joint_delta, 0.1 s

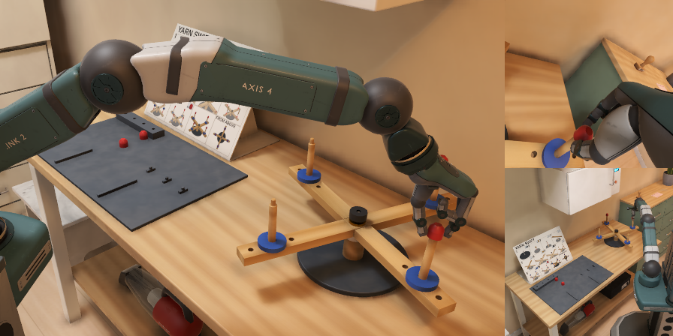R joints 88 51 50 43 1, 105 -754 189, 1 0 -100, 3 -100 0, 12, tips 15 26 125, 15 64 126, 7 44 64. Torso joints 474. Base. Camera -559 -531 655, 87 9 -49, 11 -99 1

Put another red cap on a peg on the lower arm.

R500500500500500514t500491500i500512500m500500504
